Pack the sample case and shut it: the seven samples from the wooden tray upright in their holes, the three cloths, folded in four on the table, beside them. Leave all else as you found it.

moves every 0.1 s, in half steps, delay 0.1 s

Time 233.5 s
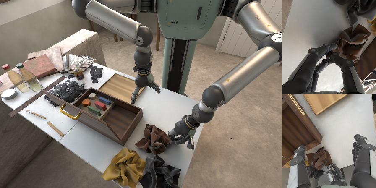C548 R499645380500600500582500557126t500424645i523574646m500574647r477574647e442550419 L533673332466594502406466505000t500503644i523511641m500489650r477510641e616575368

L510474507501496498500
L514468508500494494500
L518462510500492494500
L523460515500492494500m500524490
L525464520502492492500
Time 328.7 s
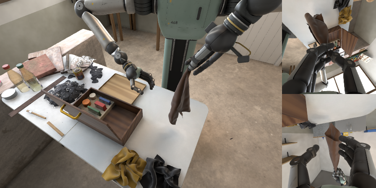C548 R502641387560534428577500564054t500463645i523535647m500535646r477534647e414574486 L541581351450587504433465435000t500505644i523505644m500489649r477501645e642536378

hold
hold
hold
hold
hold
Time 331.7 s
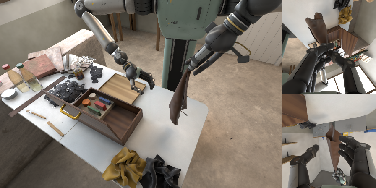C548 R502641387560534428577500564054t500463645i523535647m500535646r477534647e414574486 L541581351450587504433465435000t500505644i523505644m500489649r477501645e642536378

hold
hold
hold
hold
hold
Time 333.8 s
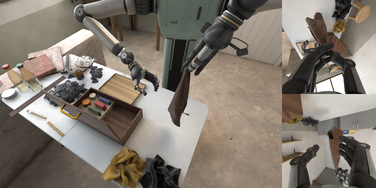C548 R507638382552530420584500555054t500463645i523535647m500535646r477534647e415578477 L540581350452586486461465415000t500505644i523505644m500489649r477501645e645532380

R516492488496510499500 L500498500500476500500e492482506
R516492488496510499500 L500498500500476500500e492472512
R514492490498508499500 L500498500500476500500
R513492491498508499500 L500498500500474500500
R516492490496508499500 L498500501500474500500
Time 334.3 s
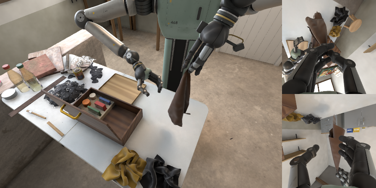C548 R511636379546528416588500548054t500463645i523535647m500535646r477534647e416583470 L540580349456587476481465408000t500505644i523505644m500489649r477501645e643527382

R516492490496508499500 L498500501500476500500e484478506
R514492490498508499500 L500500500500476500500e486468512
R516492490498508499500 L500498500499476502500
R516492490496508499500 L499498502500476500500e478474510
R516494490496510499500 L498498499500474500500e474466515
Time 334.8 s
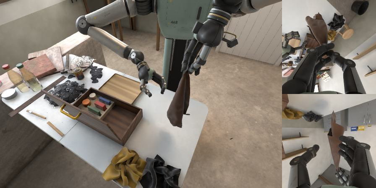C548 R514634376540526412591500541054t500463645i523535647m500535646r477534647e419588462 L539581348463586466503465406000t500505644i523505644m500489649r477501645e639522384

R514492490497510497500 L498498499500474500500
R514492490499508498500 L498498501500476500500e473474513
R516492490498508499500 L500498500500476500500e472468517
R516494490496508499500 L499498502500476500500
R516494490496508499500 L498498501500476500500e469476514
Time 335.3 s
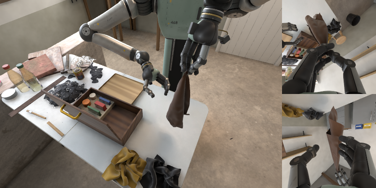C548 R518633372533523409594500534054t500463645i523535647m500535646r477534647e423595455 L538581347472587459524465410000t500505644i523505644m500489649r477501645e631513388

R513494491498508499500 L498500499500480500500e472476517
R509494497 L500498500500486500500
R504496499 L501498502500492500500e490490505
hold
hold
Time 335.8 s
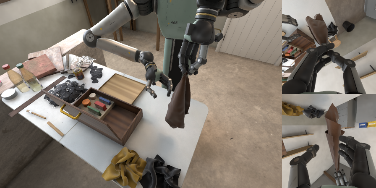C548 R520632370529521407596499529054t500463645i523535647m500535646r477534647e427600450 L538581347479587455539465415000t500505644i523505644m500489649r477501645e625508391

hold
hold
hold
hold
hold
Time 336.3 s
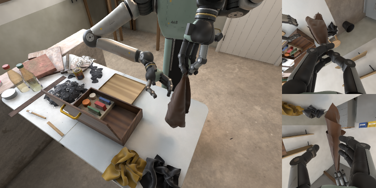C548 R520632370529521407596499529054t500463645i523535647m500535646r477534647e427600450 L538581347479587455539465415000t500505644i523505644m500489649r477501645e625508391

hold
hold
hold
hold
hold
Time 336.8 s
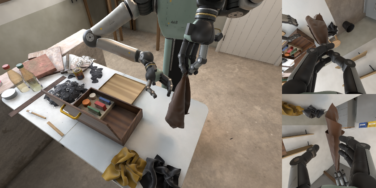C548 R520632370529521407596499529054t500463645i523535647m500535646r477534647e427600450 L538581347479587455539465415000t500505644i523505644m500489649r477501645e625508391

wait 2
L503498503502496501500
L503498505506492500500
L503498505511486499500e481490507
L505498506513482500500e476482516
L504498507515482500500
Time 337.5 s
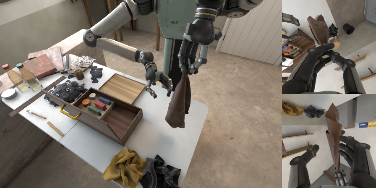C548 R520632370529521407596499529054t500463645i523535647m500535646r477534647e427600450 L538581347482589458543469416000t500505644i523505644m500489649r477501645e623507392

L504498507515482498500
L504498507515482498500e472490508
L505498506513480498500e474482515
L504498507513480500500
L504498507515480500500e478490510
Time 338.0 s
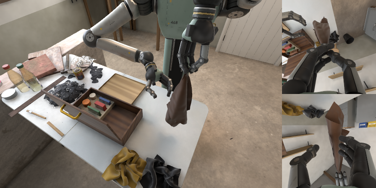C548 R520632370529521407596499529054t500463645i523535647m500535646r477534647e427600450 L539581349490594467558479421000t500505644i523505644m500489649r477501645e617503395

L506500506515482498500e476488516
L505496506513482498500e479494508
L505498506513482500500
L505500506515482500500
L506500506515482498500e478498504
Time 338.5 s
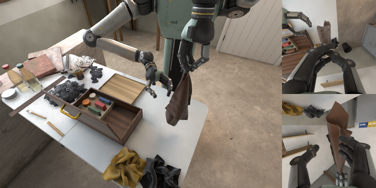C548 R520632370529521407596499529054t500463645i523535647m500535646r477534647e427600450 L539580351495597478571488431000t500505644i523505644m500489649r477501645e612502397

L505498506515482498500e476492511
L504496507513480500500
L504498507513480500500
L506498506515482498500
L507500504515482498500e480502502
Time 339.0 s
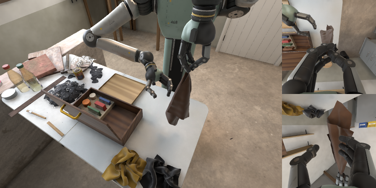C548 R520632370529521407596499529054t500463645i523535647m500535646r477534647e427600450 L540580352499600491582496443000t500505644i523505644m500489649r477501645e608502397

L505500506511486499500e483498507
R503498503 L505498506506490500500
L505498506504494501500
hold
L502498501500500500500
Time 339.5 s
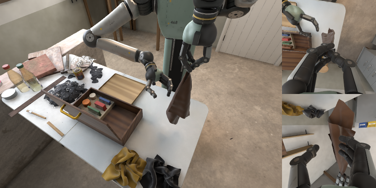C548 R520632370529521407596499529054t500463645i523535647m500535646r477534647e427600450 L541581353500600500588500453000t500505644i523505644m500489649r477501645e605502398

L502498501
hold
hold
hold
hold
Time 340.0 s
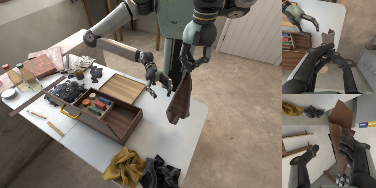C548 R520632370529521407596499529054t500463645i523535647m500535646r477534647e427600450 L541581353500600500588500453000t500505644i523505644m500489649r477501645e605502398

hold
hold
hold
hold
hold
hold
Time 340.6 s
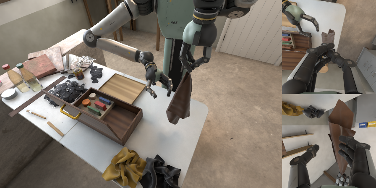C548 R520632370529521407596499529054t500463645i523535647m500535646r477534647e427600450 L541580353500600500588500453000t500505644i523505644m500489649r477501645e605502398

R504498501501502504500t500503500i500497500m500497500r500496500 L502500501500496500500
R508500500502502507500t500505500i500495500m500495500r500494500 L498500499500492500500
R510500501503504511500t500505500 L496498499500490500500
R512500502502504513500t500505500i500495500m500495500r500495500 L494498500500488500500
R512500502502504515500t500505500i500495500m500495500e523518473 L494498498500486500500
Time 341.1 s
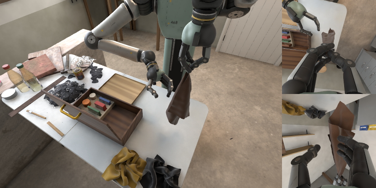C548 R521632370526524406596505528046t500467645i523531647m500531647r477529647e429602448 L540581352500600500591500458000t500505644i523505644m500489649r477501645e603502397

R514500502504504516500t500504499i500498500m500498500r500497499e525520472 L494498498500484500500e487502500
R515498500504504516500t500501500i500499500r500499500e527528479 L494500498500484500500
R513500500504504514500t500502500i500499500m500499500r500499500e531538488 L494498498499486502500e486500504
R512500502504506514500t500505499i500497499m500497499r500497499e534544491 L494498498499486502500
R512500502504504516500t500501500i500499500m500499500r500499500e540546493 L494498498500486500500
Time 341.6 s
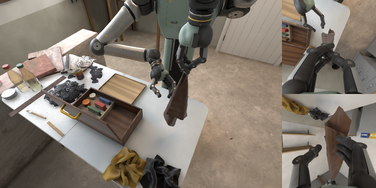C548 R524632369519530407595517525039t500471645i523527647m500527647r477526647e436610443 L537581351500600500596500471000t500505644i523505644m500489649r477501645e600503398

R514500502504504516500r500501500e544550492 L494498498500486500500e482502503
R514500502504504516500e551556499 L494500498500484500500
R518498503502504515500r500501500e561574520 L494498498500484500500
R514502502502504515500e568588550 L494498498500486500500
R514502502504504516500e583594565 L494498498500486500500
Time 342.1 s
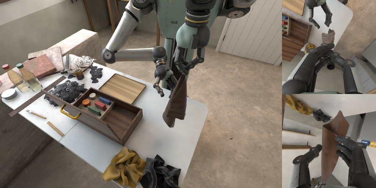C548 R527633369511535407593530522037t500472645i523526647m500527646r477526647e448625444 L535581350500600500599500485000t500505644i523505644m500489649r477501645e597503398

R512502502504504516500e596590571 L492498500499486502500
R512500502502504515500e601574566 L494500500499486502500
R510500501502506515500e605560561 L494500498500486500500e485502502
R510500501504506516500e603546552 L493498496500486500500
R510502503504504516500e598532542 L492498498500486500500
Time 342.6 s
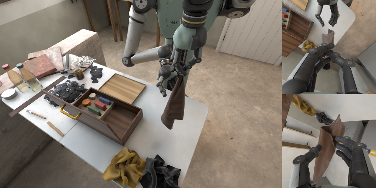C548 R529633369502539408589542519037t500472645i523526647m500527646r477526647e474647462 L533581349500600500600500499000t500505644i523505644m500489649r477501645e594504398

R512502502504504516500e591524536 L494500498500484500500
R512500502504504516500e585516530 L494498498500486500500
R510500501502504513500e566508522 L494498498500488500500
R508500502502502509500e546506514 L496500501498492499500
L498498501498496499500
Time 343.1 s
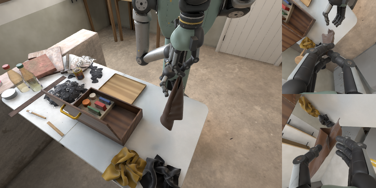C548 R531634369494541409583552518037t500472645i523526647m500527646r477526647e497653472 L531581348500600500599500511000t500505644i523505644m500489649r477501645e591505398

R501498502499500502500
L501498502
hold
hold
hold
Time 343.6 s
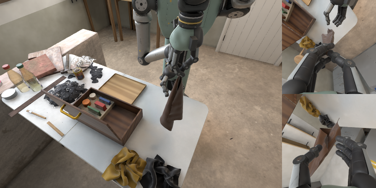C548 R532634369493541409582554518037t500472645i523526647m500527646r477526647e500653473 L530580348500600500599500512000t500505644i523505644m500489649r477501645e590506398

hold
hold
hold
R499500496e503500503
R495502490e505500506
R492502485e501500502
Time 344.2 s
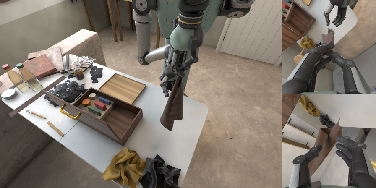C548 R531634368493541409582554518037t500472645i523526647m500527646r477526647e500653474 L530580348500600500599500512000t500505644i523505644m500489649r477501645e591506398

R491504481e496500499
R492506479e496500499
R494508477e496500499
R498508479e499498498
R498508479e501498498
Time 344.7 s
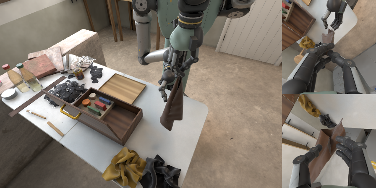C548 R529636362493541409582554518037t500472645i523526647m500527646r477526647e500653474 L530581348500600500599500512000t500505644i523505644m500489649r477501645e591506398

R499508483
R499504489
R499500496
hold
hold
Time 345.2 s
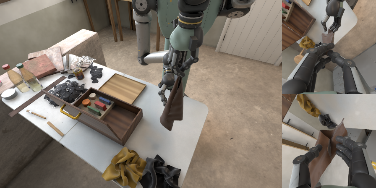C548 R529638358493541409582554518037t500472645i523526647m500527646r477526647e500653473 L530581348500600500599500512000t500505644i523505644m500489649r477501645e591505398

hold
hold
hold
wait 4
R504498501t500503500i500497500m500497500r500497500
R504498499t500505500i500495500m500495500r500495500
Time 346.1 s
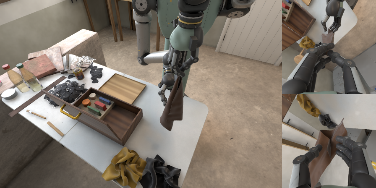C548 R529638358493541409582554518037t500472645i523526647m500527646r477526647e500653473 L530581348500600500599500512000t500505644i523505644m500489649r477501645e591505398

Ri500495500
R502498501t500505500i500495500m500495500r500495500
Rt500504500i500495500m500495500r500495500
Rt500504500i500495500m500495500r500495500
Rt500504500i500495500m500495500r500495500
